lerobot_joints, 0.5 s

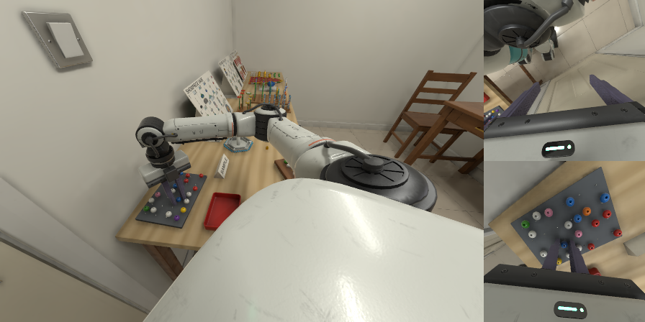R joints 75 51 -78 96 -99 91 61, 484 -274 24, 0 0 -100, -30 -96 0, 24. L joints 21 116 29 136 -35 101 -126, 195 285 290, 0 0 -100, 0 100 0, 128. Torso joints 287. Base. Head -60 39. Camera 113 -74 487, 39 -67 -63, -87 -50 0
{"right_j1.pos": 74.6, "right_j2.pos": 50.7, "right_j3.pos": -77.6, "right_j4.pos": 95.7, "right_j5.pos": -99.4, "right_j6.pos": 91.4, "right_j7.pos": 61.0, "right_grip.pos": 18, "left_j1.pos": 20.5, "left_j2.pos": 116.4, "left_j3.pos": 28.9, "left_j4.pos": 136.3, "left_j5.pos": -35.1, "left_j6.pos": 101.0, "left_j7.pos": -125.8, "left_grip.pos": 100, "t1.pos": 287.4, "forward.pos": 0.0, "left.pos": 0.0, "turn_left.pos": 0.0, "pan.pos": -59.9, "tilt.pos": 39.4}

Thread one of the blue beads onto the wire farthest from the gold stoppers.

{"right_j1.pos": 74.6, "right_j2.pos": 50.7, "right_j3.pos": -77.6, "right_j4.pos": 95.6, "right_j5.pos": -99.4, "right_j6.pos": 91.4, "right_j7.pos": 61.0, "right_grip.pos": 11, "left_j1.pos": 20.5, "left_j2.pos": 116.5, "left_j3.pos": 29.0, "left_j4.pos": 136.3, "left_j5.pos": -35.1, "left_j6.pos": 101.0, "left_j7.pos": -125.8, "left_grip.pos": 100, "t1.pos": 287.5, "forward.pos": 0.0, "left.pos": -0.1, "turn_left.pos": 0.0, "pan.pos": -59.9, "tilt.pos": 39.4}
